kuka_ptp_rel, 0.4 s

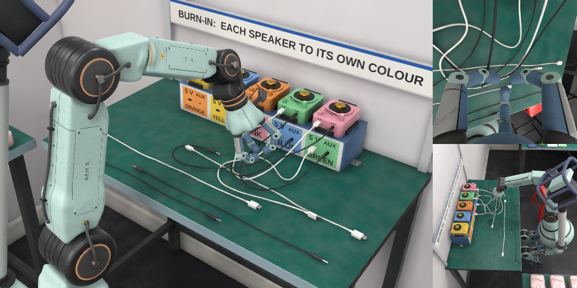R joints 9 -8 107 -20 54 122, 447 -141 96, 21 -35 -91, -53 -82 20, 19, tips 0 -17 132, 15 8 133, -15 9 133. Torso joints 11. Base. Camera -481 -704 828, 67 50 -54, 60 -80 1

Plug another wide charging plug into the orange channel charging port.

PTP_REL {A1 -0.58, A2 -0.93, A3 3.10, A4 -1.19, A5 4.74, A6 16.15}
GRIP(18.4)
